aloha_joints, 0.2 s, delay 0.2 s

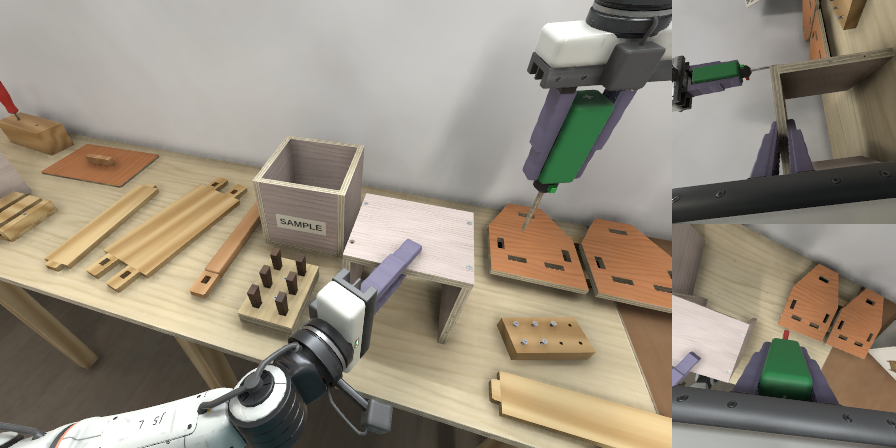R joints 127 41 -115 84 111 -95 40, 512 -285 264, 6 -9 -99, -5 -100 9, 42. L joints 30 25 -73 121 -37 -43 -21, 454 -102 156, 76 -65 0, 0 0 -100, 12. Torso joints 373. Base. Head 0 43. Camera 152 0 497, 73 0 -68, 0 -100 0
[0.528, 0.434, -1.274, 2.120, -0.650, -0.744, -0.359, 0.09, 2.221, 0.720, -2.002, 1.470, 1.930, -1.651, 0.700, 0.33, 0.373, 0.000, 0.000, 0.000, 0.001, 0.751]

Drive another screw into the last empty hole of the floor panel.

[0.521, 0.434, -1.278, 2.104, -0.649, -0.740, -0.353, 0.00, 2.225, 1.037, -2.027, 1.761, 1.874, -1.626, 0.672, 0.25, 0.372, 0.000, 0.000, 0.000, 0.003, 0.751]
